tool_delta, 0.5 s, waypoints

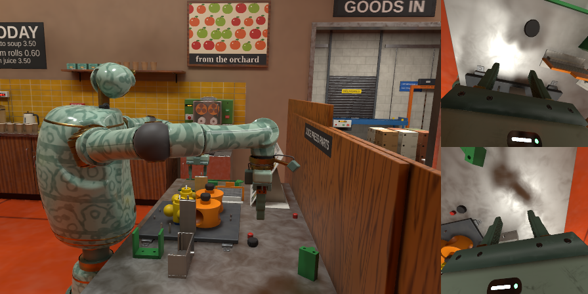R 114 318 828, 0 100 -1, -8 -1 -100, 54. L -110 434 1580, -1 100 0, 100 1 -9, 62. Base. Camera 1418, 0 17 99, 100 -2 0

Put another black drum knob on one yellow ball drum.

R500500500 L583524565500501500500 B500500500
